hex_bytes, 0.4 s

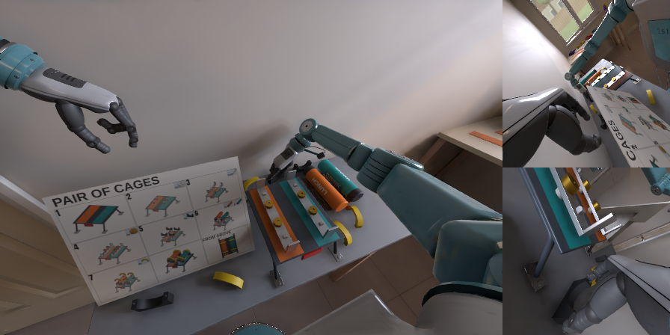R 107 507 499, -17 96 22, -81 -1 -58, 54, tips 15 -2 125, 15 90 128, 6 43 67. L -267 197 277, 0 100 0, -92 0 -38, 19, tips 16 -22 124, 16 -70 125, 7 -43 74. Base. Head -21 43. Camera 1330, 0 69 73, 100 0 0

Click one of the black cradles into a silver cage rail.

7C98086BA8187F68149658008008008008008008008007E6800800800800800800CC5800800800800800800800800800800800800800800
